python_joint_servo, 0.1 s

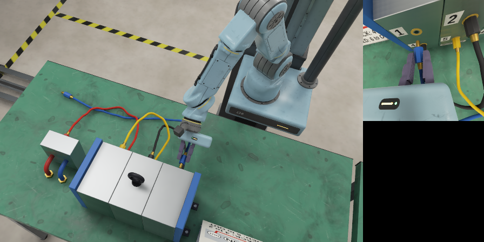R joints 26 26 -7 131 -38 -46 -143, 533 -191 134, 81 2 -58, 2 -100 -2, 17. Torso joints 522. Base. Camera 965 -96 1069, -51 -13 -85, -34 94 6
arm.servo_j([0.450, 0.460, -0.125, 2.294, -0.655, -0.801, -2.502])
arm.gripper.move(0.017)
torso.move(0.522)
base.move(0.000, 0.000, 0.000)

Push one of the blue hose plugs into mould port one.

arm.servo_j([0.447, 0.466, -0.127, 2.289, -0.648, -0.801, -2.506])
arm.gripper.move(0.000)
